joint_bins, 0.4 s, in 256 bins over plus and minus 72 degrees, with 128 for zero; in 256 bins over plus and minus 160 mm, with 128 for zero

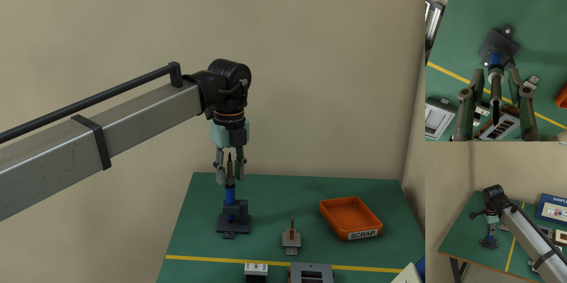R joints 40 97 193 195 0 -97 105, 692 -546 933, 0 0 -100, 57 -82 0, 34. Torso joints 573. Camera -247 -640 1459, 90 13 -42, 13 -99 -3

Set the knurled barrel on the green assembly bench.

128 128 128 128 128 128 127 0 128
